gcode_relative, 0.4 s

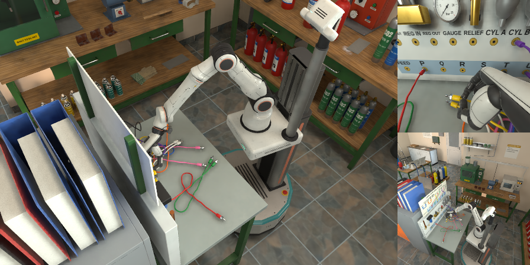R 676 66 52, -2 57 -82, 100 0 -2, 0, tips 24 57 154, 26 76 157, 9 64 89, -15 61 79, -31 60 72. Base. Camera 831 953 1409, -26 -58 -77, -92 39 1

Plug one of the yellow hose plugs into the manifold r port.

G91 G1 X-4.9 Y-0.1 Z6.9 A2.0 B6.2 C-12.7 S0.0
M100 (thumb) 0.2 6.3 -3.0
M100 (index) 1.5 -6.1 -3.0
